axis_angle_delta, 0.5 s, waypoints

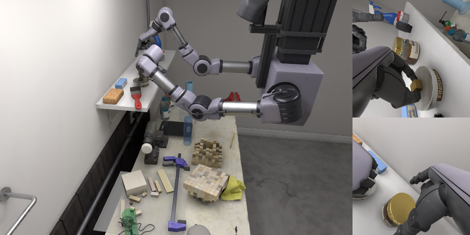R 687 -202 540, 0 0 -100, 98 21 0, 72, tips 15 -12 123, 26 105 125, 5 44 75, -11 40 66, -27 38 60. L 692 -82 452, 56 -6 -83, -7 99 -12, 8, tips 14 -29 125, 22 -62 126, 5 -43 74, -11 -40 66, -27 -38 60. Base. Camera 326 1077 941, 13 -84 -52, -99 -16 1

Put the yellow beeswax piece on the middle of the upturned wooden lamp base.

right gripper: 7.1; thumb: 0.0 0.0 0.0; index: 0.0 -0.1 0.0; middle: 0.0 0.0 -0.1; ring: 0.0 0.0 0.0; little: 0.0 0.0 0.0
left position: 0.0 0.0 0.4; gripper: 0.0; thumb: 0.2 -1.6 -0.5; index: -0.1 1.5 -0.6; middle: 0.0 0.0 -0.3; ring: 0.0 0.0 -0.3; little: 0.0 0.0 -0.3
base: 0.0 0.0 0.0
